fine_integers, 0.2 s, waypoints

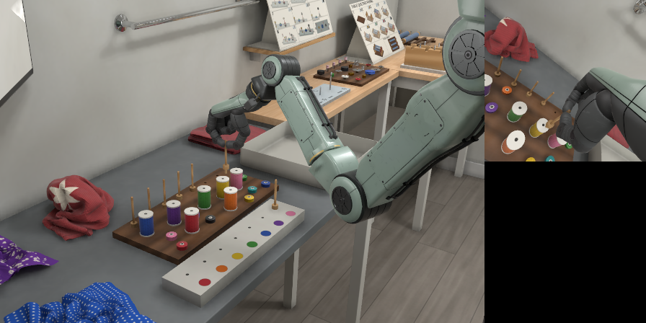R 718 111 154, 8 3 -100, 89 45 8, 0, tips 22 45 128, 25 64 130, 8 54 76, -14 52 67. Base. Camera -435 684 701, 80 -43 -41, -47 -88 1
71845,11146,15440,16115,26303,1016,0,2215,4506,12756,2505,6418,12980,839,5373,7590,-1378,5218,6705,0,0,0

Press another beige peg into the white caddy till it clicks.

66325,10447,14828,16045,26444,964,37,2277,5029,12531,2606,5810,12660,839,5376,7582,-1377,5231,6706,11,0,4
